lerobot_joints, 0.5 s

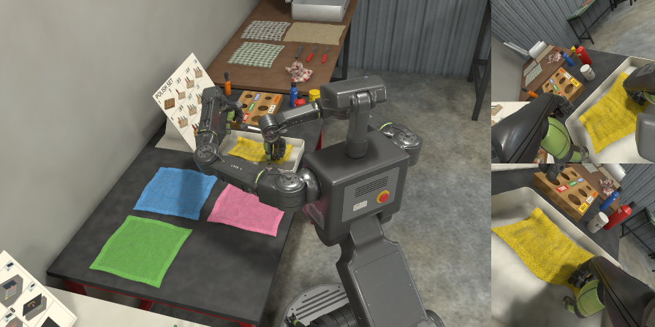R joints 93 -1 -97 79 -107 98 -57, 485 60 23, -15 13 -98, 72 -67 -20, 24, tips 15 27 125, 21 65 125, 4 66 125, -13 67 121, -28 70 109. L joints 88 31 -69 64 94 -73 -25, 624 150 139, 0 0 -100, -57 82 0, 72, tips 15 -3 124, 21 -90 126, 4 -90 125, -13 -90 122, -28 -91 109. Torso joints 337. Base. Camera -893 747 1206, 73 -30 -61, -43 -90 -6
{"right_j1.pos": 92.9, "right_j2.pos": -1.2, "right_j3.pos": -97.2, "right_j4.pos": 79.4, "right_j5.pos": -107.2, "right_j6.pos": 97.6, "right_j7.pos": -57.1, "right_grip.pos": 25, "right_thumb_x.pos": 15.1, "right_thumb_y.pos": 26.7, "right_thumb_z.pos": 124.6, "right_index_x.pos": 20.8, "right_index_y.pos": 65.2, "right_index_z.pos": 125.4, "right_middle_x.pos": 4.1, "right_middle_y.pos": 66.4, "right_middle_z.pos": 125.3, "right_ring_x.pos": -12.8, "right_ring_y.pos": 67.4, "right_ring_z.pos": 121.5, "right_little_x.pos": -27.8, "right_little_y.pos": 69.6, "right_little_z.pos": 109.5, "left_j1.pos": 87.9, "left_j2.pos": 31.3, "left_j3.pos": -68.6, "left_j4.pos": 63.6, "left_j5.pos": 94.2, "left_j6.pos": -73.2, "left_j7.pos": -24.6, "left_grip.pos": 75, "left_thumb_x.pos": 14.7, "left_thumb_y.pos": -3.4, "left_thumb_z.pos": 124.5, "left_index_x.pos": 20.9, "left_index_y.pos": -90.0, "left_index_z.pos": 125.5, "left_middle_x.pos": 4.0, "left_middle_y.pos": -90.5, "left_middle_z.pos": 125.1, "left_ring_x.pos": -12.7, "left_ring_y.pos": -90.5, "left_ring_z.pos": 121.7, "left_little_x.pos": -27.6, "left_little_y.pos": -90.9, "left_little_z.pos": 108.6, "t1.pos": 337.2, "forward.pos": 0.0, "left.pos": 0.0, "turn_left.pos": 0.0}

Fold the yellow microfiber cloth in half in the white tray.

{"right_j1.pos": 93.0, "right_j2.pos": -0.8, "right_j3.pos": -97.3, "right_j4.pos": 79.4, "right_j5.pos": -107.3, "right_j6.pos": 97.4, "right_j7.pos": -57.5, "right_grip.pos": 30, "right_thumb_x.pos": 15.2, "right_thumb_y.pos": 27.4, "right_thumb_z.pos": 124.4, "right_index_x.pos": 21.7, "right_index_y.pos": 72.3, "right_index_z.pos": 126.4, "right_middle_x.pos": 4.1, "right_middle_y.pos": 69.4, "right_middle_z.pos": 126.3, "right_ring_x.pos": -12.9, "right_ring_y.pos": 67.4, "right_ring_z.pos": 121.5, "right_little_x.pos": -27.7, "right_little_y.pos": 68.8, "right_little_z.pos": 109.4, "left_j1.pos": 87.9, "left_j2.pos": 31.3, "left_j3.pos": -68.6, "left_j4.pos": 63.6, "left_j5.pos": 94.2, "left_j6.pos": -73.2, "left_j7.pos": -24.6, "left_grip.pos": 75, "left_thumb_x.pos": 14.8, "left_thumb_y.pos": -3.7, "left_thumb_z.pos": 124.4, "left_index_x.pos": 20.9, "left_index_y.pos": -90.2, "left_index_z.pos": 125.5, "left_middle_x.pos": 4.4, "left_middle_y.pos": -90.7, "left_middle_z.pos": 125.7, "left_ring_x.pos": -12.7, "left_ring_y.pos": -90.7, "left_ring_z.pos": 121.7, "left_little_x.pos": -27.6, "left_little_y.pos": -91.8, "left_little_z.pos": 108.5, "t1.pos": 337.2, "forward.pos": -0.1, "left.pos": 0.0, "turn_left.pos": 0.0}
